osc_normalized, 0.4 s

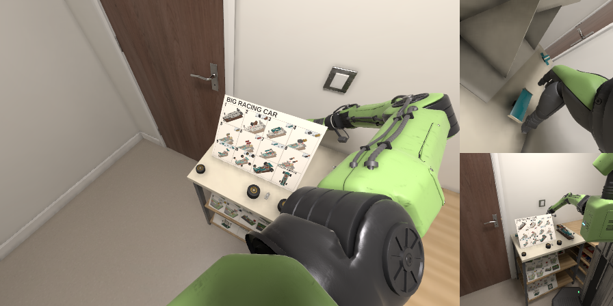R 326 -676 87, 12 -23 -97, 89 47 0, 68, tips 15 -10 124, 15 103 125, 6 43 74, -10 40 66. Base. Head -38 52. Camera 109 -47 685, 49 -38 -79, -61 -79 0

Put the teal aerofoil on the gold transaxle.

[-0.001, 0.006, -0.158, 0.000, 0.000, 0.000, -0.41, 0.000, 0.000, 0.000, 0.000, 0.000, 0.000, 0.000, 0.000, 0.000, 0.000, 0.000, 0.000, 0.000, 0.000, 0.000, 0.000, 0.000]
